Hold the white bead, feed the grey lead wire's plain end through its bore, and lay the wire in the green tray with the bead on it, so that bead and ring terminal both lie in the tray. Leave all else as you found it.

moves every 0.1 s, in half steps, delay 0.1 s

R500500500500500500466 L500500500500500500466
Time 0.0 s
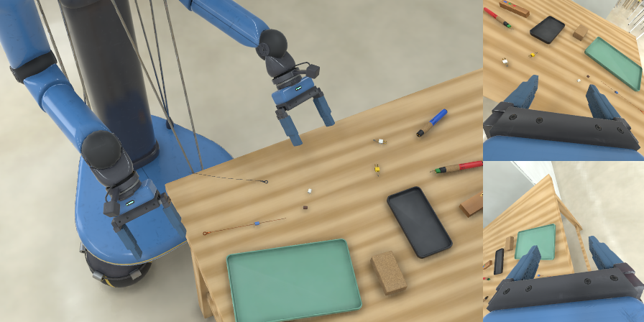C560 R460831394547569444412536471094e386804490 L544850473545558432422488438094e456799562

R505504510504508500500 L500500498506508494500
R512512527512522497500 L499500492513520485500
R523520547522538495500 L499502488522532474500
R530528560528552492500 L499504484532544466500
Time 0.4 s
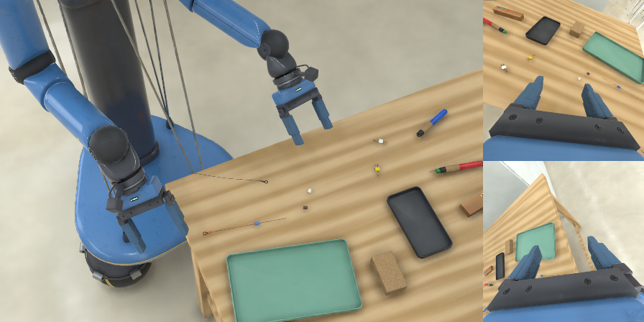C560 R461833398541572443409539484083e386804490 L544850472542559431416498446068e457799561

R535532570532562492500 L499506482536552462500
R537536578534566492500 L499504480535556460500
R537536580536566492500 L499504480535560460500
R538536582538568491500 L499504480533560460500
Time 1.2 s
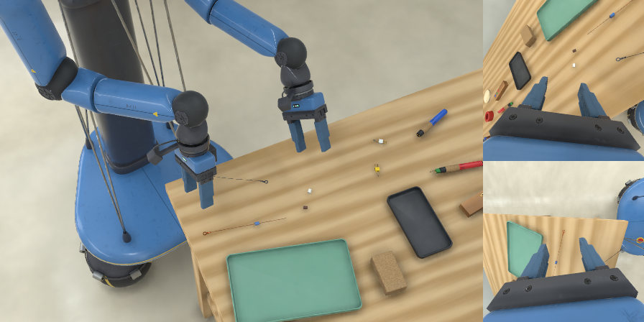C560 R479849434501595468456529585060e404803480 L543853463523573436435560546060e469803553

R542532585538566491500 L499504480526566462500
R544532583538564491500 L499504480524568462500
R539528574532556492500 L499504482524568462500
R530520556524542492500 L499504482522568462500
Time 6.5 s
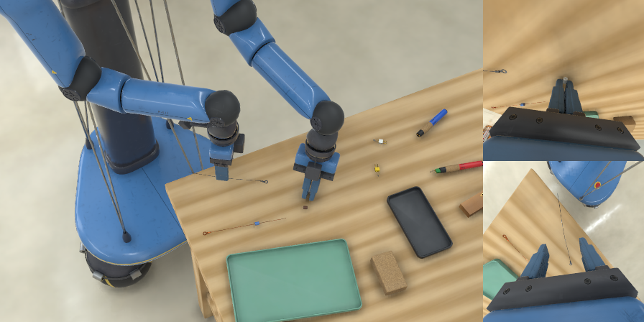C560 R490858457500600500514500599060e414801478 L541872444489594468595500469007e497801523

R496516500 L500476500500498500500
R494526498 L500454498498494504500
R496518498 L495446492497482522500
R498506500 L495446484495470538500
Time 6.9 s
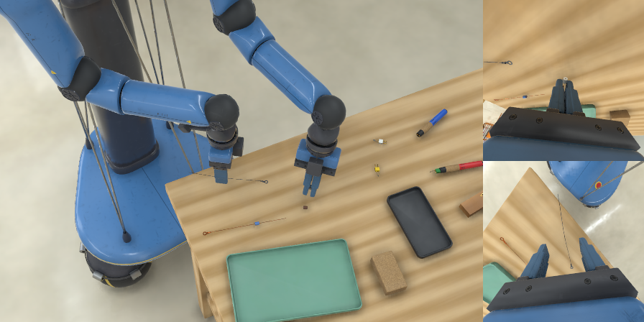C560 R490861456500600500514500599060e413801478 L541865443487593466596503473007e496802524

L497454480493464547500
L497462478493462549500
L497466478493462549500
L499466478493462549500
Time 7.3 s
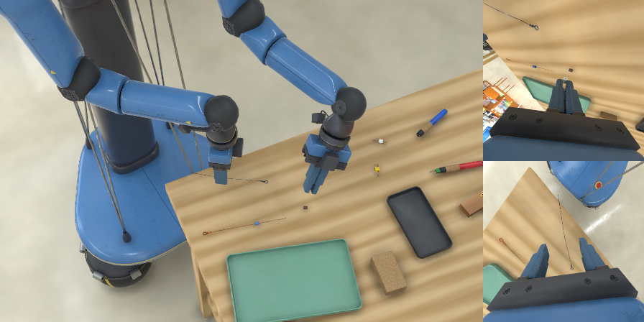C560 R490862456500600500514500599060e413801478 L540855439467583456593536499007e502800521

L499466478495462546500
L499466478495464542500
L499474484494472534500
L499482490496480526500
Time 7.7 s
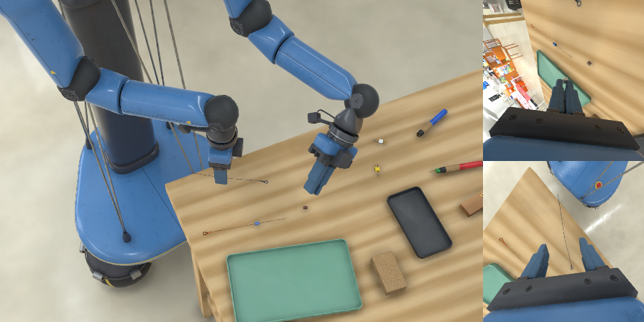C560 R490862456500600500514500599060e413801478 L539848434455568442573565520007e506799520

L500490494497488514500
hold
hold
R498520502500500500460
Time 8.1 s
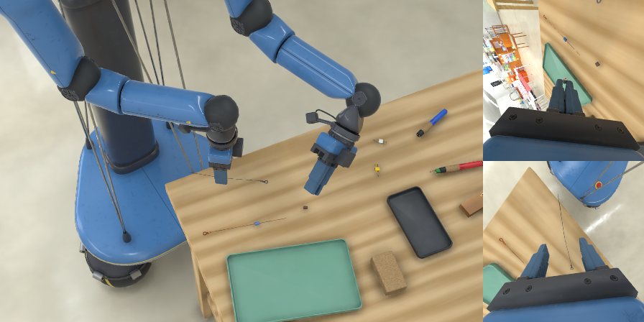C560 R490862456500600500514500599060e413801478 L539847433454562437565572524007e506799521

R496542504500500500460
R494548504500500500460
R496540502500498500460
R498522502
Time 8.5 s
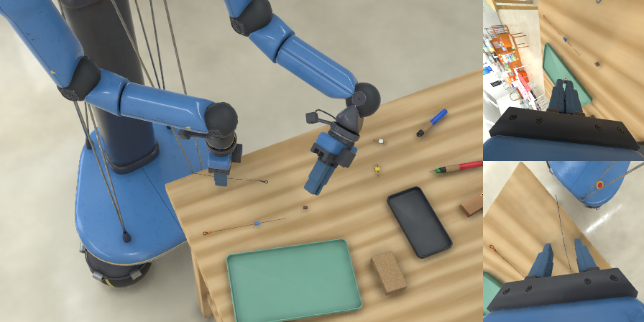C560 R489870457500600500514500599036e413802478 L539847433454563437565572524007e506799521

R500506502
R500500500
hold
hold
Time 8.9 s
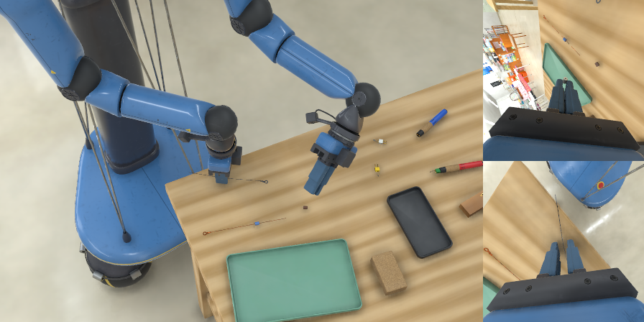C560 R489872457500600500513500599017e413801478 L539847433454563437565572524007e506799521

hold
R500502500
R500506500
R500510500
R500510500
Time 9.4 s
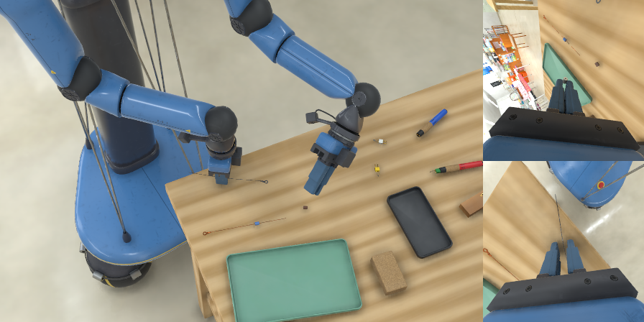C560 R489873457500600500513500599017e413801478 L539847433454563437565572524007e506799521

R500500500
hold
R500500500
hold
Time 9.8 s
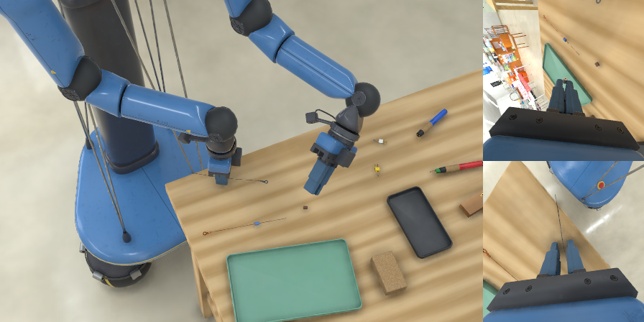C560 R489873457500600500513500599017e413801478 L539847433454563437565572524007e506799521

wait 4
R500502500500500500483
hold
hold
hold
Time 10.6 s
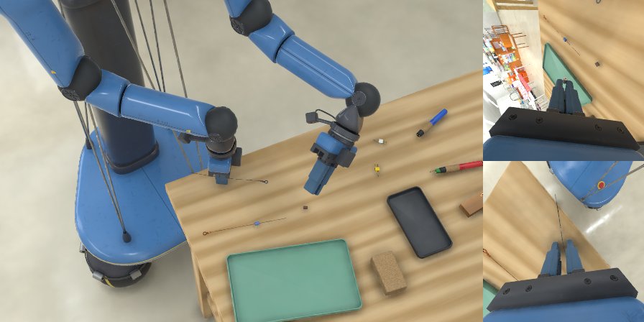C560 R489873457500600500513500599008e413801478 L539847433454563437565572524007e506799521

hold
hold
R500498500
R500480500
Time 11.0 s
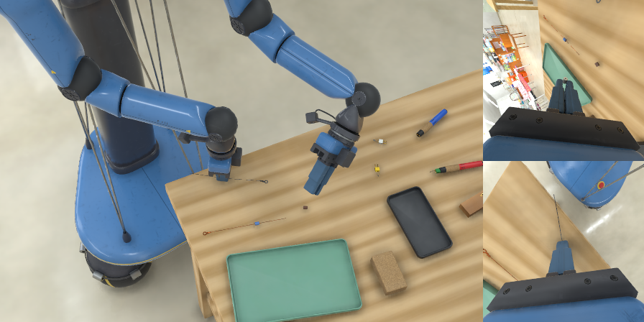C560 R489873457500600500513500599000e413801478 L539847433454563437565572524007e506799521

R504458500500494498500
R516452501496474496500
R526458504491454493500
R534470506491444491500
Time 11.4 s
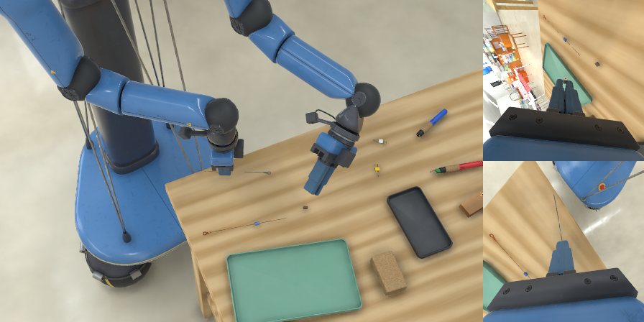C560 R491865457502600498499502600000e413802479 L539847433454563437565572524007e506799521

R536480504491442493500
R536484504489442493500
R536484504489442491500
R536484504491442491500
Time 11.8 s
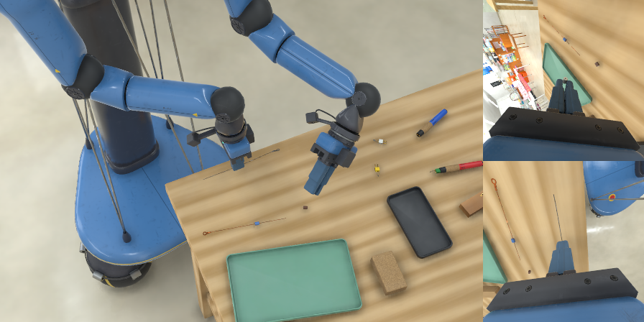C560 R499860458511599494457510590000e415801479 L539847433454563437565572524007e506799521

R534484506491442491500
R535484508491440491500
R536484506491440491500
R536484506491442491500
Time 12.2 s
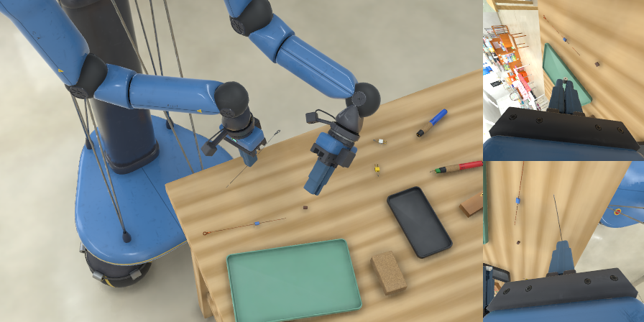C560 R507857459520598494423520560000e417800479 L539847433454563437565572524007e506799521

R536484506491442491500
R535484508489442491500
R535484508489442491500
R535484508491440491500
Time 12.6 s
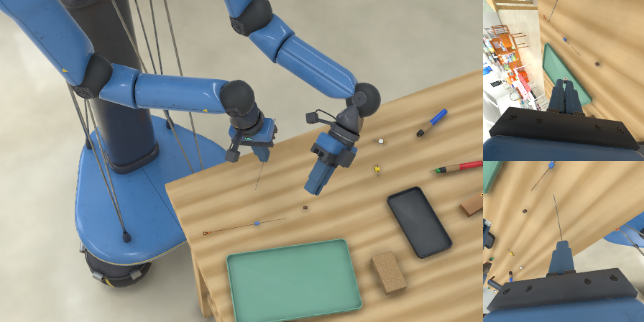C560 R515854461529596498406529519000e420799479 L539847433454563437565572524007e506799521

R532484506491442491500
R533484508491444491500
R531486508491446493500
R524488506494456494500
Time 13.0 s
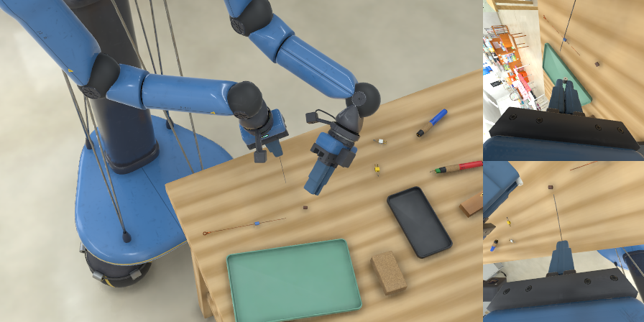C560 R523850462534594506409535476000e424798477 L539847433454563437565572524007e506799521

R518490505496470494500
R508496501498484496500
R502498500
hold
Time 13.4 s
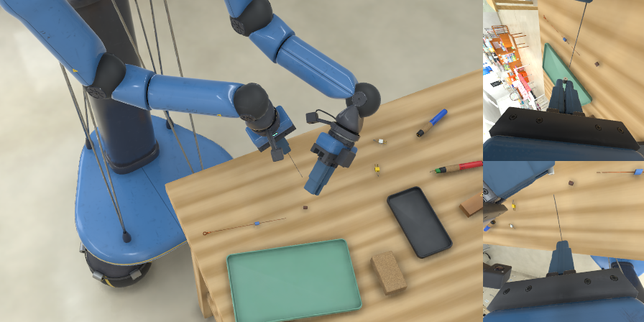C560 R526849463536593510417536457000e427796476 L539847433454563437565572524007e506799521

hold
hold
R500500494
R501502486
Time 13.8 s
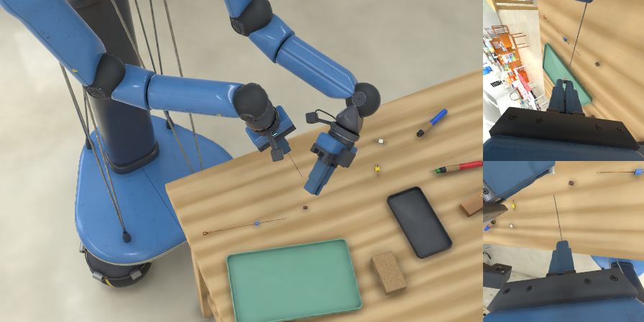C560 R526849463536593510417536457000e427796476 L539847433454563437565572524007e506799521

R501502486
R501500488
hold
hold
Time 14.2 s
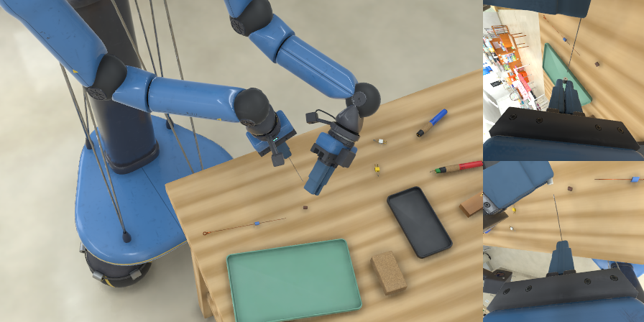C560 R526849460536593510417536458000e428796475 L539847433454563437565572524007e506799521

hold
hold
R504498498
R508494495
R507496491
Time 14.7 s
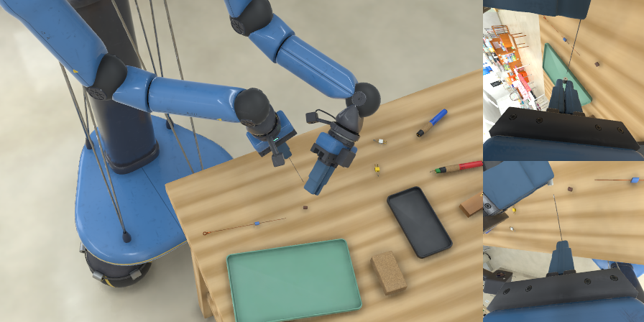C560 R527849460536593510417536457000e429795475 L539847433454563437565572524007e506799521

R503500492
hold
hold
hold
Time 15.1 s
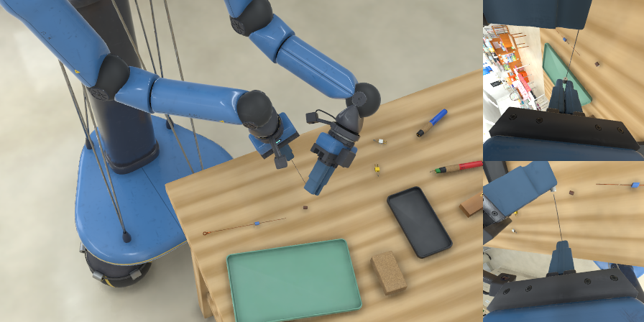C560 R528849458536593510417536457000e430795474 L539847433454563437565572524007e506799521

R498500498
R500500496
hold
hold
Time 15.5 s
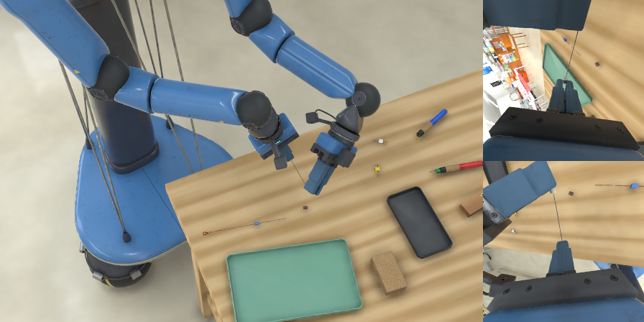C560 R528849458536593510417536457000e430795474 L539847433454563437565572524007e506799521

R498500500
hold
hold
hold
hold
